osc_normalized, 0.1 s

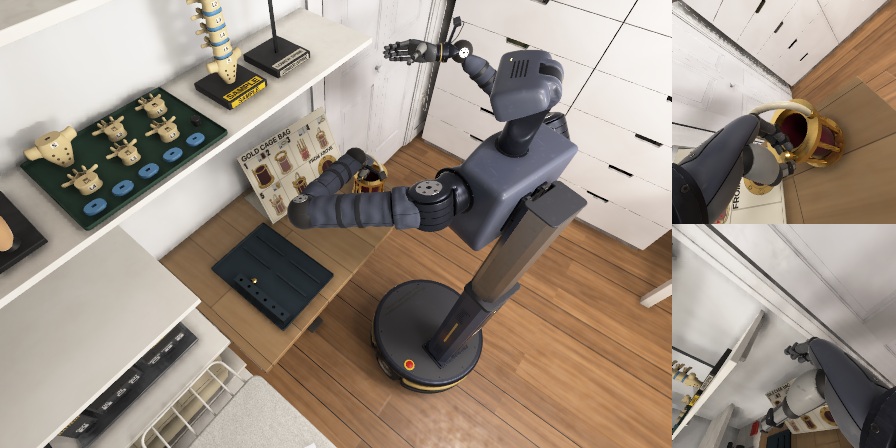R 601 -122 1340, 1 100 -4, 100 -1 -9, 96, tips 15 -12 123, 21 106 124, 4 106 125, -13 107 122, -28 104 102. L 479 100 981, 16 8 -98, -41 91 1, 13, tips 16 -33 124, 24 -60 125, 6 -62 125, -10 -40 58, -21 -40 53. Base. Camera -257 742 2058, 47 -33 -82, -57 -82 0

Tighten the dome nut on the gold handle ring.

[0.000, 0.000, 0.000, 0.000, 0.000, 0.000, -1.00, 0.000, 0.000, 0.000, 0.000, 0.000, 0.000, 0.000, 0.000, 0.000, 0.000, 0.000, 0.000, 0.000, 0.000, 0.000, 0.002, 0.003, -0.001, -0.002, 0.001, -0.199, 1.00, 0.000, 0.000, 0.000, 0.000, 0.000, 0.000, 0.000, 0.000, 0.000, -0.001, -0.002, -0.006, -0.002, -0.005, -0.006, 0.000, 0.000, 0.000]
